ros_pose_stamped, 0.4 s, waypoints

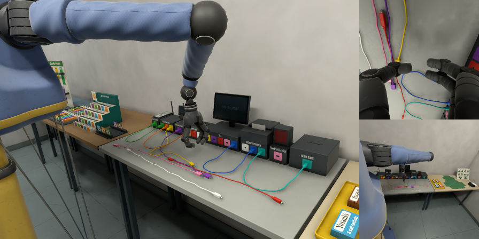R 566 -519 70, -3 -11 -99, 98 -20 -1, 30, tips 0 -27 158, 15 25 160, -15 25 160. Base. Camera -369 -1118 570, 77 56 -31, 57 -82 -9
pose: {position: {x: 0.5657, y: -0.5187, z: 0.0701}, orientation: {x: 0.773, y: 0.632, z: -0.045, w: 0.032}}
gripper: {position: 0.0298}
thumb: {thumb_x: 0.0000, thumb_y: -0.0269, thumb_z: 0.1583}
index: {index_x: 0.0152, index_y: 0.0254, index_z: 0.1603}
middle: {middle_x: -0.0152, middle_y: 0.0253, middle_z: 0.1602}
base: {forward: 0.0000, left: 0.0000, turn_left: 0.000}

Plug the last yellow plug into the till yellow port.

pose: {position: {x: 0.5655, y: -0.5275, z: 0.0715}, orientation: {x: 0.774, y: 0.631, z: -0.046, w: 0.036}}
gripper: {position: 0.0301}
thumb: {thumb_x: 0.0000, thumb_y: -0.0268, thumb_z: 0.1583}
index: {index_x: 0.0152, index_y: 0.0251, index_z: 0.1599}
middle: {middle_x: -0.0152, middle_y: 0.0255, middle_z: 0.1601}
base: {forward: 0.0000, left: -0.0001, turn_left: 0.000}
